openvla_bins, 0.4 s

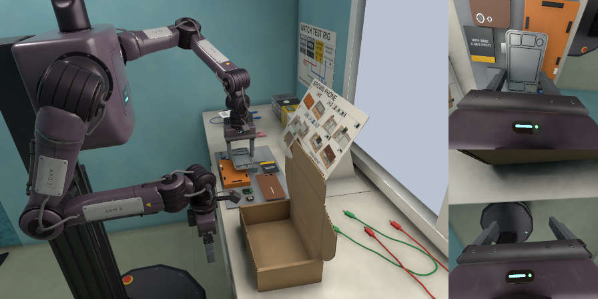R -45 260 890, 8 88 47, 17 45 -88, 110. L 63 21 1182, 8 88 47, -99 13 -8, 71. Base. Camera 1395, -8 -88 -47

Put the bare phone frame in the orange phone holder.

128 128 128 128 128 128 255 106 151 105 128 128 128 158 128 128 128
